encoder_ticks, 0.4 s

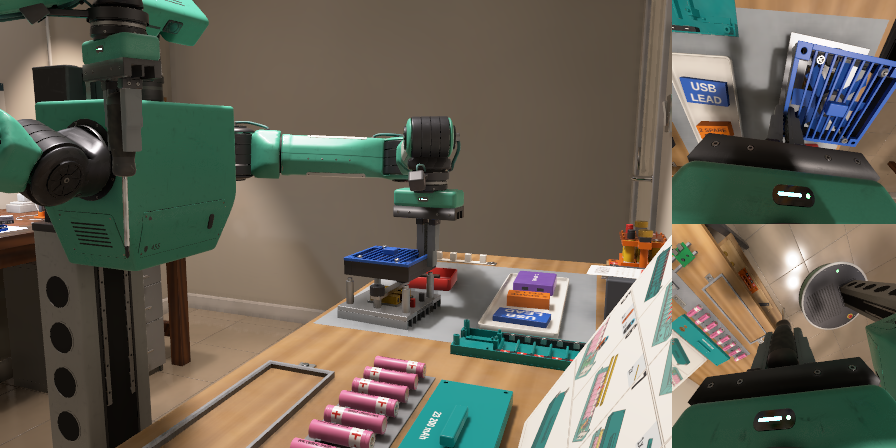R joints 156 71 -116 130 -50 106 -12, 333 -327 304, -1 0 -100, -95 32 1, 29. L joints 87 29 -81 97 88 -98 -27, 591 94 96, 1 0 -100, -100 9 -1, 4. Torso joints 552. Base. Camera 877 -852 309, -43 89 -15, 90 44 -1
3822,2854,726,3525,1474,3252,1911,29,3034,2378,1131,3153,3045,935,1737,4,552,0,0,2048

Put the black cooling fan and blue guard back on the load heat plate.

3822,2854,726,3525,1474,3252,1912,0,3027,2376,1129,3150,3039,940,1735,0,552,0,0,2048
